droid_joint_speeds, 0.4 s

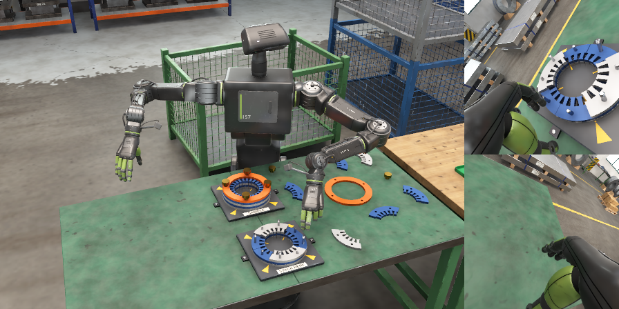R joints 112 114 -108 124 70 -62 23, 334 -484 168, 0 1 -100, 99 -17 0, 96, tips 15 -12 123, 21 106 124, 4 106 125, -13 107 122, -28 104 102. L joints 71 54 -85 113 43 -63 59, 505 197 91, 1 2 -100, -99 15 -1, 59, tips 15 -10 124, 24 -84 126, 7 -83 126, -10 -40 66, -21 -39 59. Torso joints 444. Base. Camera 1861 49 1217, -84 -8 -53, -8 100 -1

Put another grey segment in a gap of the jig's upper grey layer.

[0.00, 0.00, 0.00, 0.00, 0.00, 0.00, 0.00, 0.00, 0.000, 0.000, 0.000, 0.000, 0.000, 0.000, 0.000, 0.000, 0.000, 0.000, 0.000, 0.000, 0.000, 0.000, 0.000, 0.11, 0.43, -0.19, -0.30, 0.86, 0.81, -1.47, 0.40, 0.000, 0.000, 0.000, 0.000, 0.000, 0.000, 0.000, 0.000, 0.000, 0.000, 0.000, 0.000, 0.000, 0.000, 0.000, 0.001, 0.000, 0.000, 0.000]
